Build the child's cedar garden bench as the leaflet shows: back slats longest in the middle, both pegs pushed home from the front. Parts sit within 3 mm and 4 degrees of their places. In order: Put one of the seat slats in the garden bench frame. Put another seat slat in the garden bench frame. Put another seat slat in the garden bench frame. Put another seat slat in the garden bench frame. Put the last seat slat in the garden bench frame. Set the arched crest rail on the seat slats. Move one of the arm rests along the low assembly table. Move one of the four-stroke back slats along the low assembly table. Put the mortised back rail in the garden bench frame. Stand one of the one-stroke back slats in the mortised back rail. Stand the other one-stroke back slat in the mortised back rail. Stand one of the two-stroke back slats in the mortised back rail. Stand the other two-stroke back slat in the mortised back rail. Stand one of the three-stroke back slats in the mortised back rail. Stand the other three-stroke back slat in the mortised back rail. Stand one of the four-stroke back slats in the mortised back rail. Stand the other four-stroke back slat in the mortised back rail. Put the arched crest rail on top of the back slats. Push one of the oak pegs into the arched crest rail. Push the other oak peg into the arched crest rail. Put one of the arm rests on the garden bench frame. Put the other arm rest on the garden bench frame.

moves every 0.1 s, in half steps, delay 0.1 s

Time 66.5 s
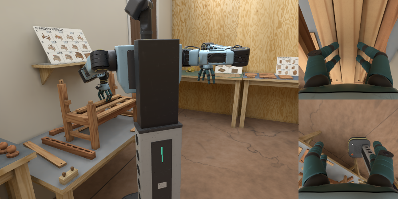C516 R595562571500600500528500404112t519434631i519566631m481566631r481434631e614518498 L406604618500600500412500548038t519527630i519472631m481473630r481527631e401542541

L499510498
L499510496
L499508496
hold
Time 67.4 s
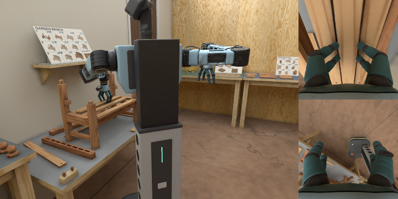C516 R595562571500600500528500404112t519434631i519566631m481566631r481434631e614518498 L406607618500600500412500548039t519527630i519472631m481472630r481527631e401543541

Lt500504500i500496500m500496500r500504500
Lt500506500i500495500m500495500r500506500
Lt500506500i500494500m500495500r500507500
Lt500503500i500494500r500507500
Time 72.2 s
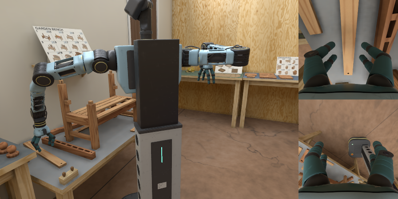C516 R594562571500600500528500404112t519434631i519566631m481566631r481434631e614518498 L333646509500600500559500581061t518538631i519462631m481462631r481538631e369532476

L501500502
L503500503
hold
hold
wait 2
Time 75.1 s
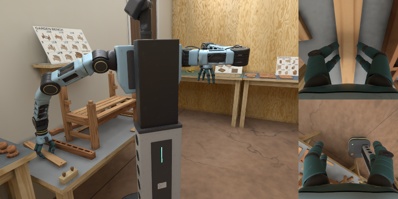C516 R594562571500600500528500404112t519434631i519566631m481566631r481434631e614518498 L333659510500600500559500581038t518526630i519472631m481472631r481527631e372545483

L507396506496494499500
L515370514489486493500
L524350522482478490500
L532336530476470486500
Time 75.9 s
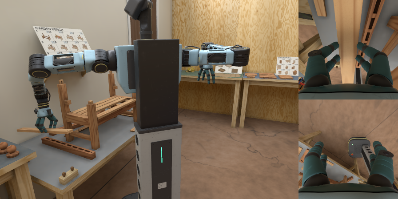C516 R594562571500600500528500404112t519434631i519566631m481566631r481434631e614518498 L339621515509599486543509590038t518526630i519472631m481472631r481527631e369522472

L563336546475456484500
L575342548478454487500
L587352551484450490500
L599370558489448493500
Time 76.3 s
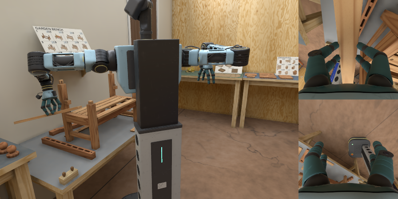C516 R594562571500600500528500404112t519434631i519566631m481566631r481434631e614518498 L349593523522594476520520596038t518526630i519472631m481472631r481527631e369518471

L608392564495448497500
L616422576499448504500
L621450588500448508500
L625478597501448513500
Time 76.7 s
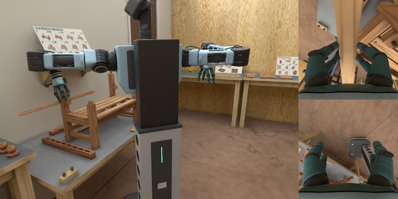C516 R594562571500600500528500404112t519434631i519566631m481566631r481434631e614518498 L365577534528594481493522597038t518526630i519472631m481472631r481527631e369516470

L629500606503450515500
L630518610504450517500e490546580
L633530617506452520500e494548597
L631538619505452522500e502552615
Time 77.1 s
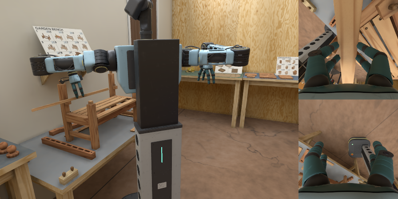C516 R594562571500600500528500404112t519434631i519566631m481566631r481434631e614518498 L384577550524596488466520592038t518526630i519472631m481472631r481527631e367522478

L630542622505452524500e513560630
L627540626505452522500t501476491e528562644
L624538629505452522500e545560652
L619534634504450519500e562550658
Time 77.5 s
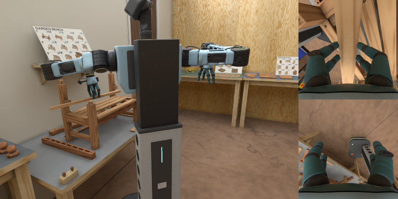C516 R594562571500600500528500404112t519434631i519566631m481566631r481434631e614518498 L403584569514599494442513580038t519526630i519472631m481472631r481527631e369531497

L614530637504450519500
L605530639504450517500
L595534637505452515500
L577550619506460512500
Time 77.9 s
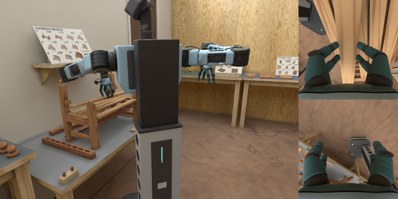C516 R595562571500600500528500404112t519434631i519566631m481566631r481434631e614518498 L420589590505600497422506563038t519526630i519472631m481472631r481527631e379538521

L559566592506468510500
L536572558504480507500
L519566531503488505500
L507546512
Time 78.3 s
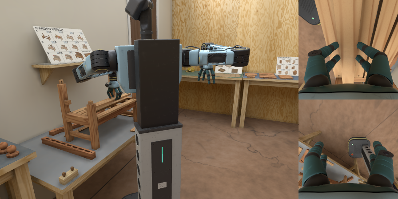C516 R595562572500600500528500404112t519434631i519566631m481566631r481434631e614518498 L428597604501600499413501550038t519526630i519472631m481472631r481527631e393541536

L503526503
L502510500
hold
hold
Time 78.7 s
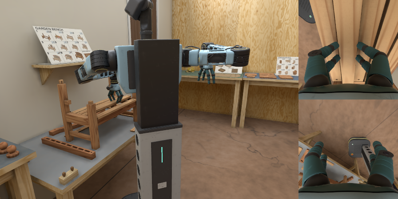C516 R595562571500600500528500404112t519434631i519566631m481566631r481434631e614518498 L429603606500600499412500548038t519526630i519472631m481472631r481527631e396543537

hold
hold
hold
L497498495
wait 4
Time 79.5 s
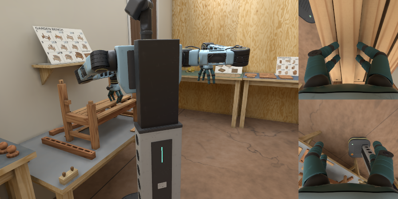C516 R595562571500600500528500404112t519434631i519566631m481566631r481434631e614518498 L429603605500600500412500548038t519526630i519472631m481472631r481527631e395543537

L499500498
L499504498500500498500
L499506498
L499508496
L499510496
L501512496t499477492i501538482r501463483
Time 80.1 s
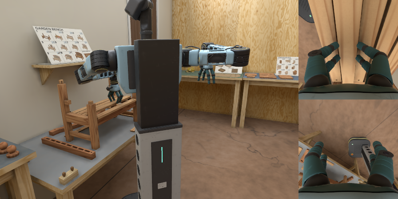C516 R595562571500600500528500404112t519434631i519566631m481566631r481434631e614518498 L429604605501600500412501548038t519526630i519472631m481472631r481527631e395544537

L500512498
L500512498
hold
L499504498
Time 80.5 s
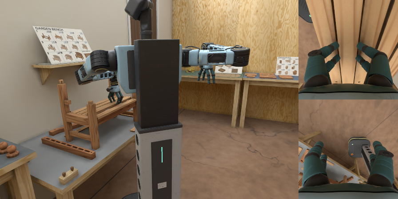C516 R595562571500600500528500404112t519434631i519566631m481566631r481434631e614518498 L429606605501600500412501548038t518526630i519472631m481472631r481527631e396545537

hold
L499500498
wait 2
Lt500488497i500521494m500521494r500480494
Lt500499500i500500499m500500501r500501500
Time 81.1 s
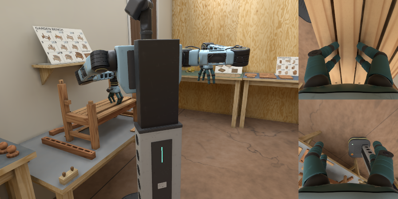C516 R595562571500600500528500404112t519434631i519566631m481566631r481434631e614518498 L429607605501600500412501548039t518527630i519472631m481472631r481527631e396545537

Lt500502500i500498500m500498500r500502500
Lt500504500i500496500m500496500r500504500
Lt500506500i500495500m500494499r500506500
Lt500506500i500495500m500494499r500506500
Lt501504500i500497500r500504500
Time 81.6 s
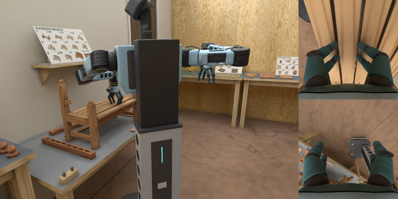C516 R595562571500600500528500404112t519434631i519566631m481566631r481434631e614518498 L429607605501600500412501548047t518531630i519468631m481469631r481531631e396545537

Lm500498500
Lm500500501
Lm500501500
Lt500500501m500501500
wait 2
L499478498t500503500i500497500m500497500r500503500
L499456498
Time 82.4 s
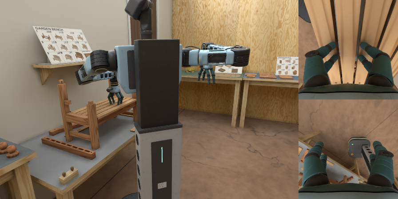C516 R595562571500600500528500404112t519434631i519566631m481566631r481434631e614518498 L429607605500600500412501548054t519535631i519465631m481465631r481535631e396545537

L496428493
L490418481501498504500
L474428451501496515500
L458450416502494525500
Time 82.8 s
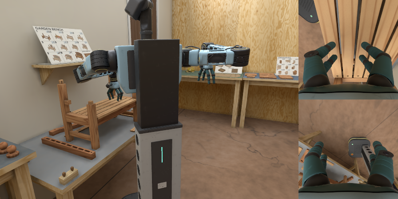C516 R595562571500600500528500404112t519434631i519566631m481566631r481434631e614518498 L429597604500600500412499547059t519538631i519463631m481463631r481537631e394542536

L450468388501496529500
L453476374501500529500
L460478380500504525500
L471480397499508520500
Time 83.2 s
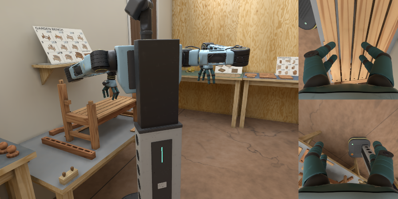C516 R595562571500600500528500404112t519434631i519566631m481566631r481434631e614518498 L422592591487599502412487546059t519538631i519463631m481463631r481537631e384539528

L479486430
L489492458
hold
hold
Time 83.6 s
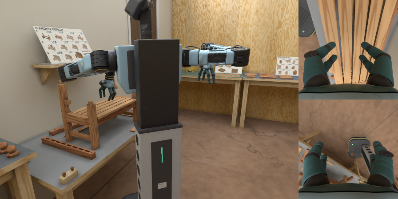C516 R595562571500600500528500404112t519434631i519566631m481566631r481434631e614518498 L418589578478598503415479548059t519538631i519463631m481463631r481537631e378537520

hold
hold
hold
B505499502
B513496504
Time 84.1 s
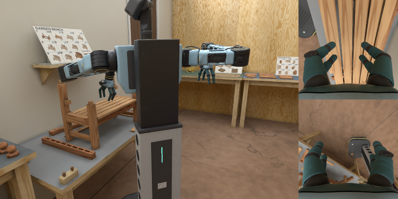C516 R595562571500600500528500404112t519434631i519566631m481566631r481434631e614518498 L418589578478598503415480549059t519538631i519463631m481463631r481537631e378537520

B522493508
B531490511
B540487514
B547485516
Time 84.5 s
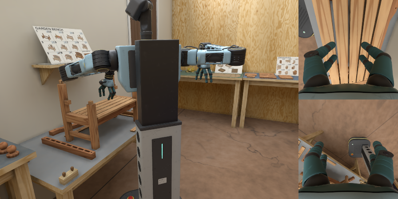C516 R593562584500600500530500405112t519434631i519566631m481566631r481434631e614518509 L416589585478598502414480546059t519538631i519463631m481463631r481537631e378537526

B553484518
B558483520
B562481521
B565480522
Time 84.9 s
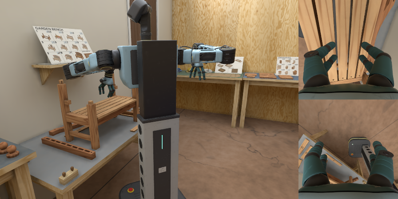C516 R588562612500600500535500406112t519434631i519566631m481566631r481434631e613518537 L411589605478598501411480542059t519538631i519463631m481463631r481537631e376537542

B566480522
B564481522
B561482522
L499498494500500500500 B558482520
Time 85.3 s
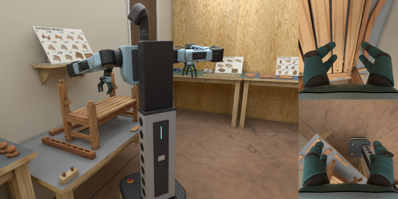C516 R579562646500600500541500409112t519434631i519566631m481566631r481434631e610518572 L404589627478598499409480536059t519538631i519463631m481463631r481537631e373537562

B553484518
B547486516
B540488514
B531490511
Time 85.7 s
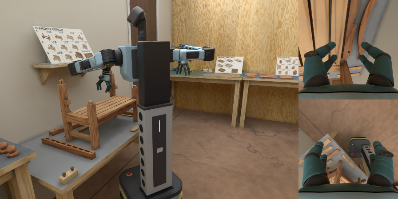C516 R571562672500600500546500411112t519434631i519566631m481566631r481434631e605518600 L397589644478598498407480532059t519538631i519463631m481463631r481537631e369537578

B522493508
B512496504
L499498494
hold
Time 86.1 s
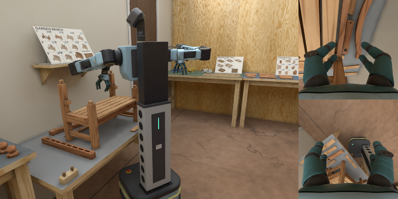C516 R568562682500600500547500412112t519434631i519566631m481566631r481434631e602518613 L394589651478598497407480530059t519538631i519463631m481463631r481537631e367537586

hold
hold
hold
hold
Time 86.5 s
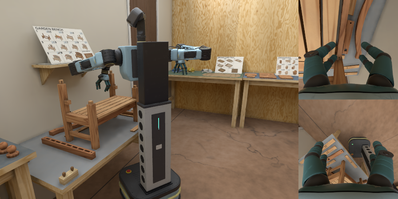C516 R568562681500600500547500412112t519434631i519566631m481566631r481434631e602518614 L394589650478598498407480530059t519538631i519463631m481463631r481537631e367537586

hold
hold
hold
hold
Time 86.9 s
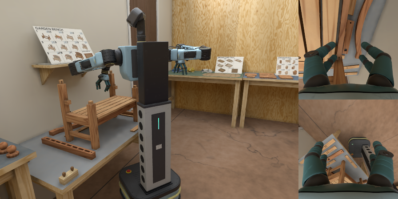C516 R568562681500600500547500412112t519434631i519566631m481566631r481434631e602518614 L394589650478598498407480530059t519538631i519463631m481463631r481537631e367537586

hold
L484514498498500500500
L467530501497502497500
L444552501495502497500
L426568501493504494500
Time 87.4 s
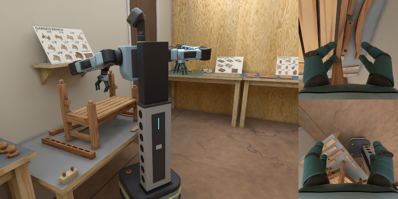C516 R568562681500600500547500412112t519434631i519566631m481566631r481434631e602518614 L392592650479598496407481530059t519538631i519463631m481463631r481537631e367538585

L407586501491506494500
L392602497490508491500
L382614493492510490500
L378620486494512488500
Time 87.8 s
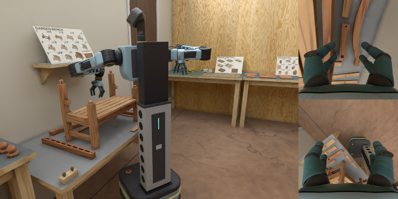C516 R568562681500600500547500412112t519434631i519566631m481566631r481434631e602518614 L378605651483598491407487534059t519538631i519463631m481463631r481537631e367540583

L383622475502514484500
L390624460509518479500
L410620454515518479500
L430614455517516481500
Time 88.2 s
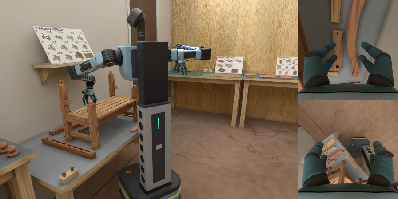C516 R568562681500600500547500412112t519434631i519566631m481566631r481434631e602518614 L361624648492599492409496541059t519538631i519463631m481463631r481537631e368544581

L455600465515512487500
L474582478510508492500
L489554487
L495530495504502499500
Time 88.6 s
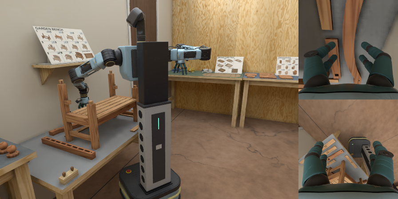C516 R568562681500600500547500412112t519434631i519566631m481566631r481434631e602518614 L354638643499600498411500546059t519538631i519463631m481463631r481537631e369549577

L499512496
hold
hold
hold
